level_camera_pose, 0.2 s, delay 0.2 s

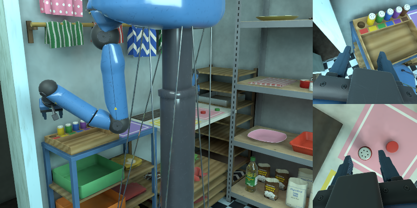R 249 491 2065, 2 91 42, 100 0 -6, 58. L -494 387 1351, -21 71 68, 95 0 30, 60. Base. Camera 1323, 0 24 97, 100 1 0
R562623766502591542600500494058 L377597588479571568595500530060 B500500500

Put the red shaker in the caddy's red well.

R562631770502590543600500494058
